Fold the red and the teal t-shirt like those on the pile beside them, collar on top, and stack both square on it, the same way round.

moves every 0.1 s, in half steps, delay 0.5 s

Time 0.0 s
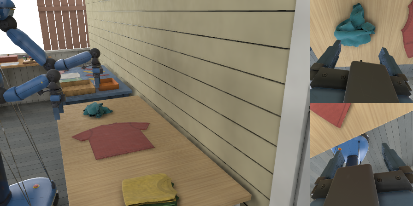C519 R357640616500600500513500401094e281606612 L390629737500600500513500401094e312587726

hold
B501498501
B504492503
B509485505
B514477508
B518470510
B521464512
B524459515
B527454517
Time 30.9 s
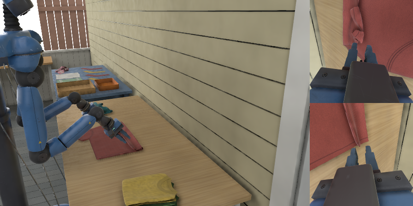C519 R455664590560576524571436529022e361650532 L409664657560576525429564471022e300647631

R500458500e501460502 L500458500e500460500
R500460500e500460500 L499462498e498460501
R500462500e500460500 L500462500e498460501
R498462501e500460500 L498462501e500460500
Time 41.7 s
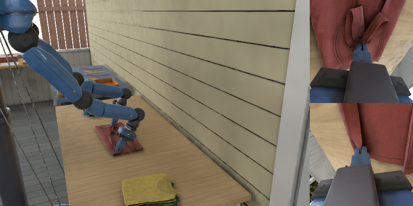C519 R440682585447582479576557532004e410597562 L423680664458589482418454466002e379594652

hold
hold
R500500500 L500500500
R500498500499500498520 L500498500501500497522
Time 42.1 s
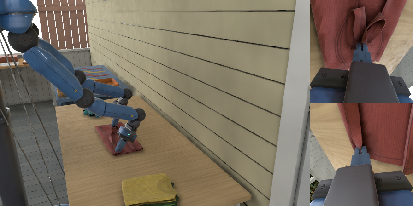C519 R440682585447582479576557532004e411596562 L423680664458589483418454466002e379593652

R500496500500500496500
R500496500503500490500 L500496500502500495500
R503496501505500485500 L503496501503500492500
R505498502506500483500 L505498502503500490500
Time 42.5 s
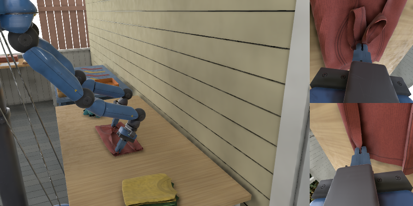C519 R440682585447582479576557532004e411596562 L424680664458589483418454466002e379593652

R508498503508500482500 L508498503505500490500
R510500505508500482500 L510498505505500490500
R513502506508500482500 L512500504505500490500
R515502505506500483500 L515500505504500488500
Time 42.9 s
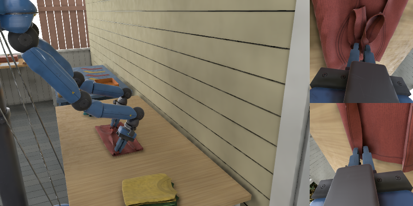C519 R441681586452585480579552533019e407599560 L424679665461591484416458465022e377595652

R516500507506500483500 L516500507504500488500
R518500508508500482500 L516500507506500487500
R520502507508500482500 L518498508506500487500
R523502508508500482500 L518498508506500487500
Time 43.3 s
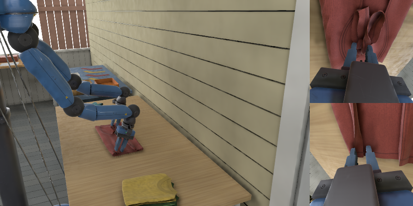C519 R443681587466593486586537536024e398605555 L426679665469594487413467464024e372599650

R521502509508500482500 L518498508507500484500
R518500508506500483500 L513496506507500484500
R515494505507500484500 L510492503507500484500
R510488503506500487500 L505490502507500484500
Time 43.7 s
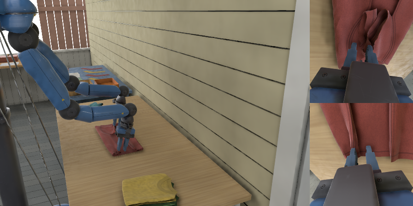C519 R447681588479597491590523537024e393608553 L430679667478597491410477463024e369601649

R506480504504500488500 L503486501507500484500
R503480503503500490500 L500486500504500488500
R500484500502500495500 L500488500503500492500
R500490500503500497500
